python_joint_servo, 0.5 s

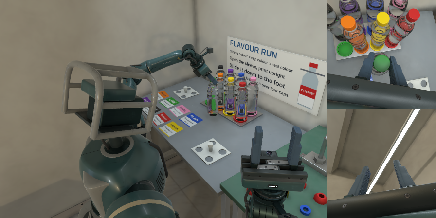R joints 64 73 -49 130 -85 -72 10, 332 -297 504, 1 1 100, 91 -42 0, 50. L joints 141 70 -123 89 -82 72 13, 536 440 241, 57 -4 -82, -8 -100 -1, 30. Torso joints 244. Base. Camera 91 -574 788, 14 84 -53, 96 -24 -13
right.servo_j([1.122, 1.280, -0.852, 2.267, -1.485, -1.258, 0.179])
right.gripper.move(0.050)
left.servo_j([2.454, 1.215, -2.144, 1.561, -1.431, 1.251, 0.223])
left.gripper.move(0.030)
torso.move(0.244)
base.move(0.000, 0.000, 0.000)

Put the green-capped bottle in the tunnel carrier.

right.servo_j([1.121, 1.282, -0.851, 2.268, -1.484, -1.260, 0.180])
left.servo_j([2.453, 1.324, -2.095, 1.369, -1.446, 1.331, -0.007])
left.gripper.move(0.001)
